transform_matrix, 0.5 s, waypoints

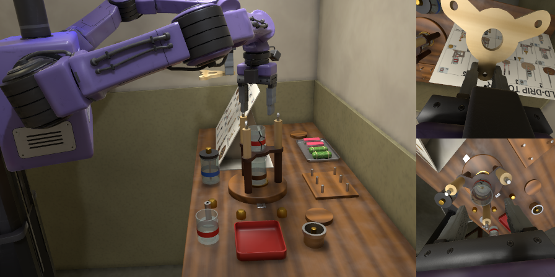R 564 -31 256, -1 0 -100, 66 -75 0, 68. L 591 256 312, 0 0 -100, 31 95 0, 29. Camera 173 -906 541, 25 90 -36, 95 -29 -7
right matrix: 0.751 0.660 -0.006 0.564 0.660 -0.751 -0.003 -0.031 -0.007 -0.001 -1.000 0.256; gripper: 0.068
left matrix: -0.951 0.310 -0.001 0.591 0.310 0.951 0.000 0.256 0.001 -0.001 -1.000 0.312; gripper: 0.029

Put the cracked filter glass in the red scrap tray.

right matrix: 0.744 0.668 -0.003 0.563 0.668 -0.744 -0.003 -0.021 -0.004 0.000 -1.000 0.181
left matrix: -0.951 0.310 0.000 0.591 0.310 0.951 0.000 0.255 0.000 0.000 -1.000 0.313; gripper: 0.015
